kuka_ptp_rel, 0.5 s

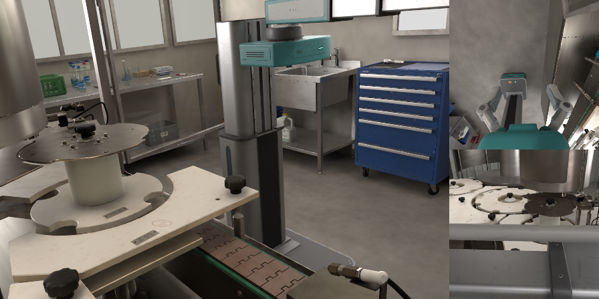R joints 16 177 226 0 -90 -16, 900 -238 190, 0 0 -100, 0 -100 0, 70. Torso joints 936. Camera 1140 -1210 371, -75 59 -32, 64 77 -8

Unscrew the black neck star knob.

PTP_REL {A1 2.92, A2 -27.9, A3 -28.5, A4 0.17, A5 10.43, A6 1.77}
